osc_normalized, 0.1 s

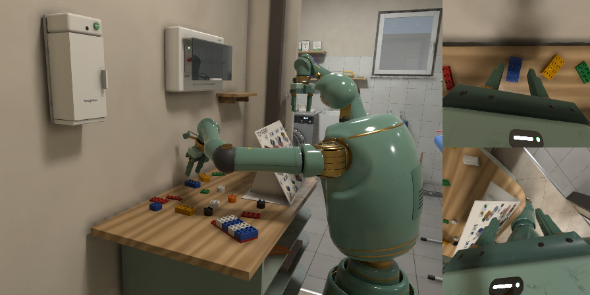R 432 -270 1140, 0 1 -100, -49 -87 0, 77. L 704 205 885, 41 -3 -91, -8 -100 0, 49. Base. Camera -188 1291 1276, 56 -81 -20, -82 -57 2

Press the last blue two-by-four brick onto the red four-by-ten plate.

[0.000, 0.000, 0.000, 0.000, 0.000, 0.000, -0.41, 0.000, 0.000, 0.000, 0.000, 0.000, 0.000, 0.10, 0.000, 0.000, 0.000]
